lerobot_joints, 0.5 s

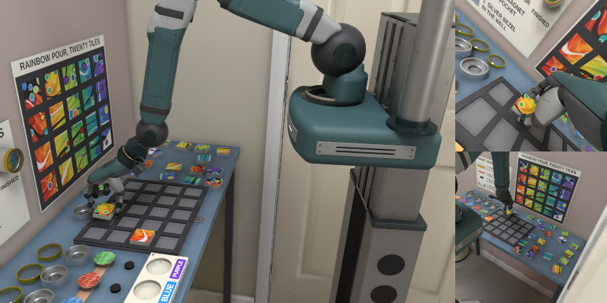R joints -6 58 111 -29 6, 595 73 46, 5 7 -100, 100 2 5, 26, tips 15 18 124, 15 74 125, 6 45 63. Torso joints 778. Base. Camera 227 899 593, 7 -91 -41, -100 -9 2
{"j1.pos": -5.8, "j2.pos": 58.4, "j3.pos": 110.5, "j4.pos": -29.2, "j5.pos": 6.1, "grip.pos": 27, "thumb_x.pos": 14.8, "thumb_y.pos": 18.4, "thumb_z.pos": 124.1, "index_x.pos": 14.7, "index_y.pos": 73.8, "index_z.pos": 125.1, "middle_x.pos": 6.4, "middle_y.pos": 45.4, "middle_z.pos": 62.7, "t1.pos": 777.7, "forward.pos": 0.0, "left.pos": 0.0, "turn_left.pos": 0.0}

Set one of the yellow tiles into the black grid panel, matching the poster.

{"j1.pos": -5.6, "j2.pos": 60.4, "j3.pos": 109.4, "j4.pos": -30.2, "j5.pos": 5.3, "grip.pos": 11, "thumb_x.pos": 15.3, "thumb_y.pos": 28.5, "thumb_z.pos": 122.4, "index_x.pos": 15.9, "index_y.pos": 63.2, "index_z.pos": 123.2, "middle_x.pos": 6.4, "middle_y.pos": 45.5, "middle_z.pos": 62.8, "t1.pos": 777.7, "forward.pos": 0.2, "left.pos": 0.0, "turn_left.pos": 0.0}
